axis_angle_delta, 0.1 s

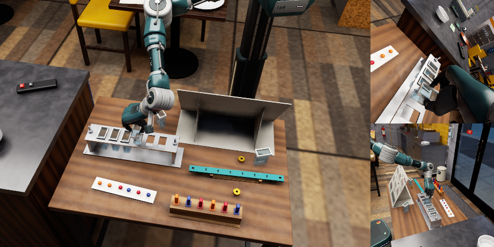R 378 -618 160, -16 7 -98, -32 -95 -2, 18, tips 15 23 124, 15 66 126, 7 45 63, -10 43 56, -22 41 51. Base. Camera 1177 -608 1099, -64 14 -75, 18 98 4

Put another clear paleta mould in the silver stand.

position: -0.6 0.3 -1.2; rotation: -0.30 -0.95 0.01 5.1; gripper: 0.2; thumb: 0.1 1.1 -0.3; index: 0.1 -1.1 -0.3; middle: 0.0 0.0 0.0; ring: 0.0 -0.1 0.0; little: 0.0 0.0 0.0
base: 0.0 0.0 0.0
